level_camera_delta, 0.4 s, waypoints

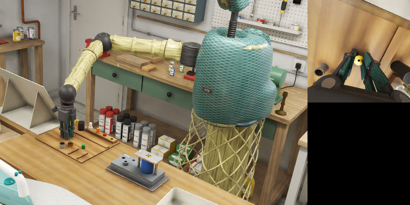R -362 1012 1850, 0 100 0, 56 0 83, 23. Camera 1042, 4 39 92, 100 -9 0

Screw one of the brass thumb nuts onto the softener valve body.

R500474500500500500497
